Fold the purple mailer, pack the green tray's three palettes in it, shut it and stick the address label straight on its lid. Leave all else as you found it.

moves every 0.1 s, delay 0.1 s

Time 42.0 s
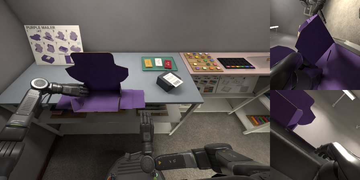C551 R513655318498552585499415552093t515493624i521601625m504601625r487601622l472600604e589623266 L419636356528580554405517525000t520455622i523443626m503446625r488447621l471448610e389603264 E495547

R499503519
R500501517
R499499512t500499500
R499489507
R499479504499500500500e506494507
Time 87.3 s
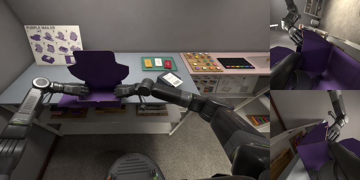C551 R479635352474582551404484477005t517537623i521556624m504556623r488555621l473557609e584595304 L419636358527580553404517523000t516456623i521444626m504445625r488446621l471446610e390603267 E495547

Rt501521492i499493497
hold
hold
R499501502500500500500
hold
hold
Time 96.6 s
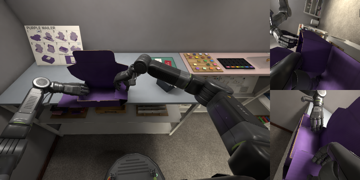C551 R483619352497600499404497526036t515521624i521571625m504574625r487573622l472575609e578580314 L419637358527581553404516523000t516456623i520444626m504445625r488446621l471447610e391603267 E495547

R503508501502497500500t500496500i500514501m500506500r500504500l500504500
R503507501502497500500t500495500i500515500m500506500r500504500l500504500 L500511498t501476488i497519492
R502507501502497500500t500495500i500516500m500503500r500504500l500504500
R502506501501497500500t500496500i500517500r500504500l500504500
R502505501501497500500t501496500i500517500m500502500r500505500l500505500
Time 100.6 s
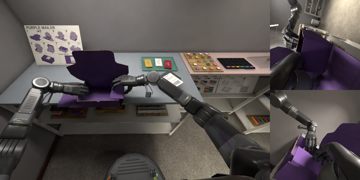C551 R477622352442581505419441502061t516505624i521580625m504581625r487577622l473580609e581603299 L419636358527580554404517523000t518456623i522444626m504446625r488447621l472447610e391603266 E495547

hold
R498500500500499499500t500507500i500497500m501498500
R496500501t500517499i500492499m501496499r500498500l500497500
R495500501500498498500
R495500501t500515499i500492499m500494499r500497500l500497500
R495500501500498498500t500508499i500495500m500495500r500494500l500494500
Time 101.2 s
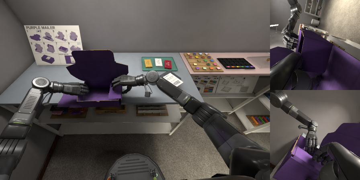C551 R476623352443582504418443501046t516515624i521574624m504578625r487576622l473577609e579602301 L419636358527580554404517523000t518456623i522444626m504446625r488447621l472447610e391603266 E495547

R494500501t499504500i500497500r500494500
R495500501500499499500
Ri500499500
hold
Rt499505499i500501500
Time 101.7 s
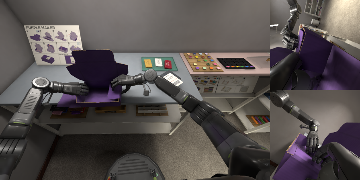C551 R475623353445583503417445500044t516513624i521572625m504573625r488570622l473572609e578601302 L419636358527580554404517523000t518456623i522444626m504446625r488447621l472447610e391603266 E495547

Rt499504500m500501501
R498500500500499498500t499502500m500501500
R498501501500498494500t500500501i500499500m500499500
R498502502500498491500t499509500
R498504502500498489500t499511499i500498500r500499500l500499500e497484512
R499505501501498488500e496483513
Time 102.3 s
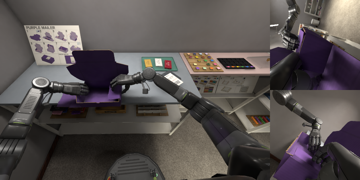C551 R475624353453588502411454498043t516514625i521572625m504574625r488569622l473572609e576597305 L419636358527580554404517523000t518456623i522444626m504446625r488447621l472447610e391603266 E495547

R499507502501497488500i500498500m500498500l500498500e493483512
R498510502501496486500i500497500m500497500r500499500e488484512
R497514502500495484500
R497516501501496484500t499505500i500495500r500498500l500499500
R499522501501496485500i500497500
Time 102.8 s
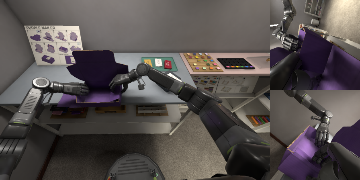C551 R474626354473596501404473491039t517518624i521572625m504573625r488568622l473570609e571589312 L419636358527580554404517523000t518456623i522444626m504446625r488447621l472447610e391603266 E495547

R501525501501497488500t499507499
R503524501500499491500
R504523501499500494500
R505523501
hold
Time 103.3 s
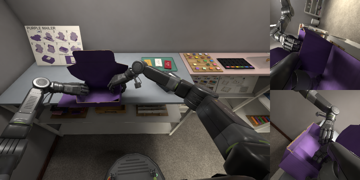C551 R474627355480598503403480489043t517516624i521575625m504575625r487569622l473570610e568587314 L419636359527580554404517523000t518456623i522444626m504446625r488447621l472447610e391603267 E495547

R505522501
R504518500r500498500
R503513500499501494500
R504511500499502495500
R505509500
R507508501498502498500
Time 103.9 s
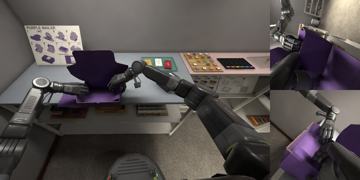C551 R474626354481598503402482490044t517517624i521575625m504575625r487570622l473570610e569586314 L419636358527580554404517523000t518456623i522444626m504446625r488447621l472447610e391603266 E495547

R509508501498502500500
R511506501499502505500
R512505501499502508500
R510504501499502506500
Rt500503500r500496499
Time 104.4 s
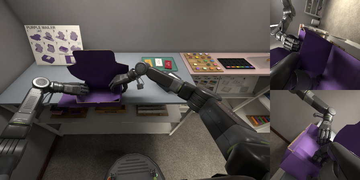C551 R476626354472596502404472493041t516521624i521576626m504577626r487572623l473570610e574590310 L420636358527580554404517523000t518456623i522444626m504446625r488447621l472447610e391603266 E495547

R506504501t500501500i499493499
Rt500499500i499494499r501496499
Rr501497499
R507504501t501498501i500495500m500495499
R508504501t500499501
R509503501i500498500m500497499r500503499l500508500
R509502501t499500500i500496499r500503499
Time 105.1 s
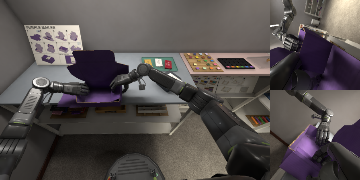C551 R477626353471596502404472493044t516519625i521578626m504578626r487573623l473570610e575590310 L420636358527580554404517523000t518456623i522444626m504446625r488447621l472447610e391603266 E495547

R509502501m500495498
Ri500493499m500492498r500501499
Ri500491499m500491498
R501500500500500500500i500490499m501490498r500499500 L501499500500500500500
Ri500489499m501489498
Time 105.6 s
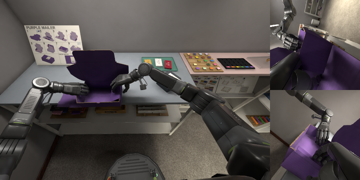C551 R478626353471596502404472494044t515519625i521579626m504579626r487576621l473577610e575590310 L420636358527580553404517523000t518456623i523444626m504446625r488447621l472447610e391603266 E495547

Ri500490498m501489497 L501500501
R503501500
Ri500494499
Rm500495499
Ri500496500 L499502499
Ri500497500 L499504498501499500500
Rm500496500 L498507497501498500500
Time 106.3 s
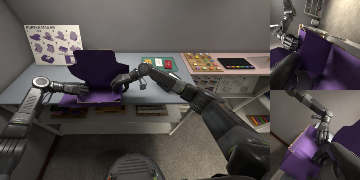C551 R477625353471596502404471493038t515519625i521572625m504573624r487576621l473577610e575590310 L420636358527580553404517524000t518456623i523444626m504446625r488446621l472446610e391603266 E495547

Rt500499500i500498500m500497500 L497509497500498501500
R504500500499501504500t500497500i500500499m500499500r500502500l500502500 L497512497500498501500
R506498500497502509500t500499500i500498500m500498500r500499500l499500500 L496514496500498501500
R508496501496503513500t500496500i500503500m500503500r500504500l500504500 L496515496500498501500
R508495501497504514500t501500500i500501500m500500499r500500501l500500499
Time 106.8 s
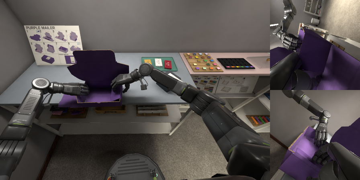C551 R478624353464593500407464496040t515518625i521573625m504573625r487576621l473578610e577594307 L419636358526579555404516522000t517456623i522444626m504445625r488445621l471446610e390603265 E495547

R508496500498504513500t500495500i500507500m500506499r500505500l500505500
R508497499499505511500t500501500i500502500m500502499r500499500l500499500
R509499499500505510500t500495500i500506500m499508500r500505500l500504500
R509500499500505511500i500504500m500505501l500503500
R508501500500504509500m500504501r500504500
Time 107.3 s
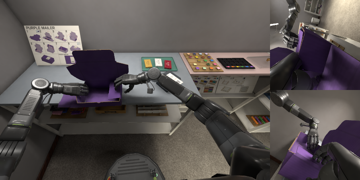C551 R482623353446584502416446503050t515514625i521579625m504580624r487580622l473582609e583602300 L419636358526579555404516521000t517456623i522444626m504445625r488445621l471446610e390603264 E495547

R503501500500502505500
hold
hold
hold
hold
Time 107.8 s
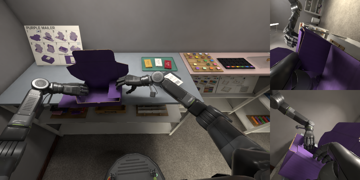C551 R483623353440580504420440505056t515512625i521582625m504583625r487583622l473585609e583604297 L419636358526579556404516521000t517456623i522444626m504445625r488445621l471446610e390604264 E495547

hold
R498499500
hold
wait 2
R497494498499503495500t500502500i500499500r500498500l500498500
R495488496498506489500t500507499i500497500m500498500r500497500l500497500
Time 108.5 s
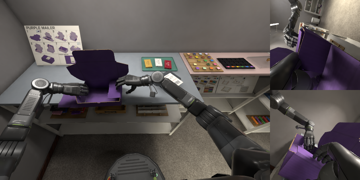C551 R482622353442581504419442507055t515512625i521582625m504583625r487582622l473584609e584603298 L419636358526579556404516521000t517456623i522444626m504445625r488445621l471446610e390604264 E495547

R493482494498510483500t500503500i500498500r500498500l500499500
R492480493497512481500t500505500i500497500r500497500l500497500
R490480491496515481500t501513498i500493499m500495499
R487482488494517483500t500502500i500496500m500495500r500496500l500496500
R483485485494520487500t500504500i500497500m500497500
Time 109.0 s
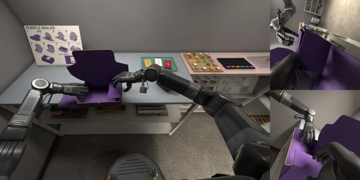C551 R480615350467594508409466525040t515522624i521576625m504579625r487579622l473580609e587589306 L419636358526579556404516521000t517456623i522444626m504445625r488445621l471446610e390604264 E495547

R480488483494522490500t499496501l500499500
R479491482494524493500t500501500r500498500l500498500
R477493483494524495500t500506499i500496500m500498500r500497500l500496500e469500509
R475497483494524499500t500500501i500498500m500496500e467505506
R473500484494525502500t500506499i500497500m500498500r500496500l500496500
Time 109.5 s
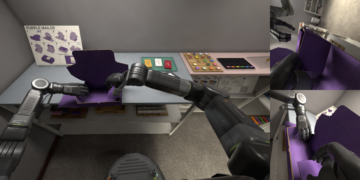C551 R470610340483598507424483563034t515524624i521573625m504575625r487574622l473576609e573585313 L419636358526579556404516521000t517456623i522444626m504445625r488445621l471446610e390604265 E495547

R472502483494525504500t500498500m500499500l500499500
R472502484494525504500t500500499m500498500r500497500l500497500
R470505484495524504500t500506499i500498500
R466509485497524505500t500500501i500499500r500497500l500499500
R463513485498524506500t500501501i500496500m500495500l500497500e451510491
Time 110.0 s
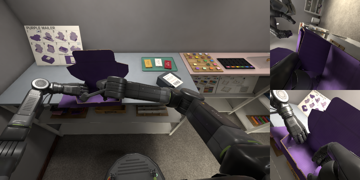C551 R458611333479598506455485588030t515527623i521571625m504572625r487570622l473572609e557591312 L419636358526579556404516521000t517456623i522444626m504445625r488445621l471446610e390604265 E495547

R463516487498522506500t500501500i500498500m500498500r500496500l500496500e455501494
R473521495493515504500t501513497i500493499m500496499r500497500l500495500e470494499
R485525503488508502500t500503500i500497500m500497500r500497500e487492501
R495525508486503500500i500497501m500496501e498490504
R499520507487501499500t499498502i500498501m500496501r500496500l500497500e501489506
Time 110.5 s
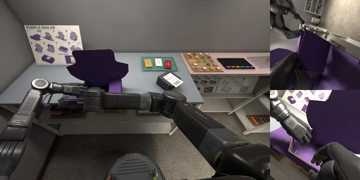C551 R445621330474597501481494598019t515533623i521565625m504567625r487566622l473568609e540592310 L419636358526579556404517521000t517456623i522444626m504445625r488446621l471446610e391604265 E495547

R501513505489500499500i500497500m500495500e502490506
R500504503492500500500t500505499i500497499m500498499r500495500l500494500e502490506
R500500502493500500500t500502500i500497500m500497500r500497500l500498500e501490505
R500500502494500500500t500505500i500496500m500495500r500494500l500494500
R500500502493500500500r500494500l500494500e500491504
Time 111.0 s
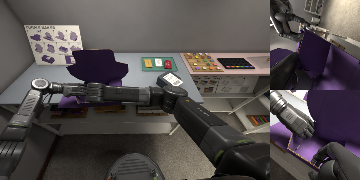C551 R444626331475596485481511598013t515533624i521561625m504561625r487560622l473562609e540587312 L419636358526579556404517521000t517456623i522444626m504445625r488446621l471446610e390604264 E495547

R500500501493500500500t500504500i500495500m500495500r500494500
R500500501493500499500t500505500i500501500m500500499r500499499l500494500e500489505
R500501500494500499500t500505500i500501500l500495500
Rt500505500e500493503
Rt500504498i500497499m500498499r500499500l500501500
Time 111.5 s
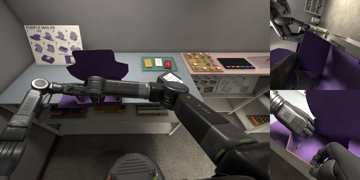C551 R444626331476594475481520596005t515540625i521560626m504560625r487558622l473553610e540583314 L419636358526579556404517521000t517456623i522444626m504445625r488446621l471446610e390604264 E495547

Rt502514494i499490497m500495499r501498499
Rt503523489i499485495m500492498r501496498
Rt503526487i499484494m500491497r501495498
Rt503525488
Rt503524488m501491496r500497499
Rt504527486i499484493m501490495r500496499 L498514498496499502500t502473486i497520491m500509496r500503499
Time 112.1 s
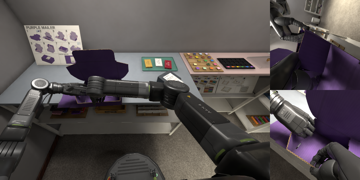C551 R444626331476594476481520596000t515543623i521557625m504559625r488557621l473555610e540582314 L419636358526579556404517521000t517456623i522444626m504445625r488446621l471446610e390604264 E495547

L499514498490499503500t502472485i497521490
L499514498486498504500
Rr501495498 L499516497483498504500i494520491r501503499
L499515498483498504500
L500515498482499504500
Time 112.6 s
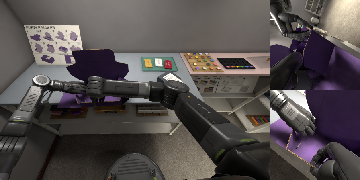C551 R444626331476594476481519596000t516543623i522557625m504559625r488557621l473555610e540582314 L419636358523587543403517517000t518456623i524445626m503446625r488446621l472446610e391600271 E495547

R500500500496499500500e501497501 L500516497485499504500
R500500502491499500500e500490503
R500499504487499500500e498485505
R500500505486499499500e497483505
R500500505486499499500e495484504
